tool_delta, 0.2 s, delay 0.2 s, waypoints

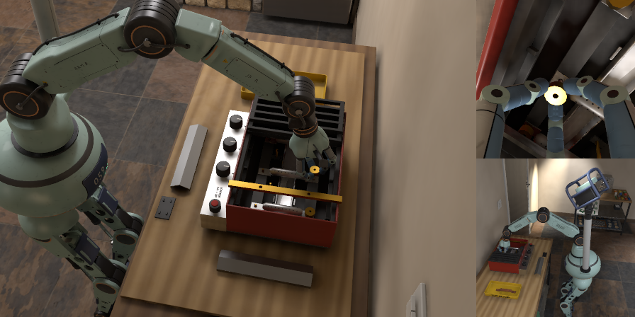R 197 1014 790, 25 97 -5, -95 26 19, 20, tips 0 -17 146, 15 10 146, -16 9 146. Base. Camera 1954, 0 77 63, 100 0 0

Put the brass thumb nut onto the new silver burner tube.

R500500508500500500486t500505498i493497496m508496496 B500500500
